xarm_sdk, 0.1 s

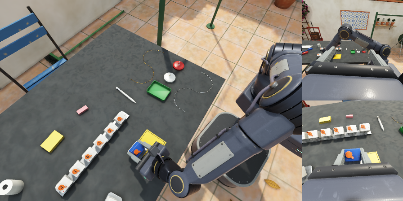R 603 -396 62, 9 -82 -56, -99 -10 0, 45. L 295 71 400, 9 -99 -7, -100 -8 -4, 110. Camera 663 -274 677, -35 -32 -88, -69 72 2
right.set_servo_cartesian([602.7, -396.1, 61.6, -179.7, -56.0, -84.3])
right.set_gripper_position(346)
left.set_servo_cartesian([295.3, 71.3, 399.6, -147.8, -85.3, -117.3])
left.set_gripper_position(850)

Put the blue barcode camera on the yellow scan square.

right.set_servo_cartesian([561.6, -386.0, 64.0, -179.9, -56.1, -84.1])
right.set_gripper_position(269)
left.set_servo_cartesian([294.8, 71.9, 399.7, -147.4, -85.2, -117.6])
